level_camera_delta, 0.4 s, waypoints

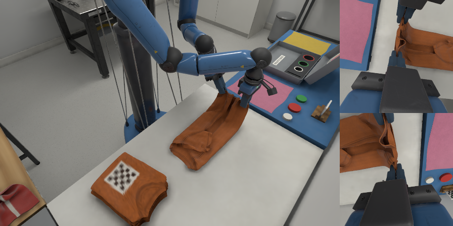R 319 629 611, 3 100 -1, 70 -2 71, 7. L 238 627 693, 43 80 -41, -70 1 -71, 4. Base. Camera 738, 0 75 66, 100 0 0

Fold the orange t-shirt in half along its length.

R494486492501500498501 L492486494500500496496 B500500500
